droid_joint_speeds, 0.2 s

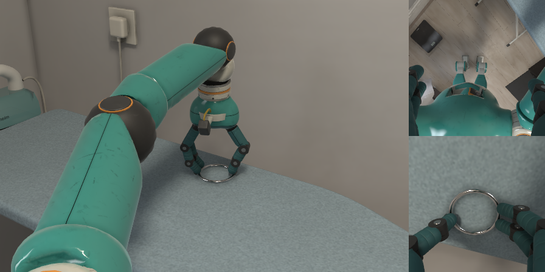R joints 123 32 101 35 90 94 72, 665 -468 900, 5 -2 -100, 38 93 0, 49, tips 0 -34 145, 12 33 146, -12 31 147. L joints 167 36 -78 65 -45 115 -12, 370 -39 1231, 0 0 -100, 0 -100 0, 126, tips 0 75 145, 12 -74 147, -12 -74 147. Torso joints 356. Camera -236 -294 1385, 90 -15 -42, -17 -98 -1

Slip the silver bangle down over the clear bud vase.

[0.03, 0.01, -0.01, -0.02, -0.01, 0.03, 0.01, 0.73, 0.000, 0.000, 0.000, 0.000, 0.000, 0.000, 0.000, 0.000, 0.000, 0.00, 0.01, 0.00, 0.01, 0.00, 0.00, 0.00, 0.00, 0.000, 0.000, 0.000, 0.000, 0.000, 0.000, 0.000, 0.000, 0.000, 0.000]
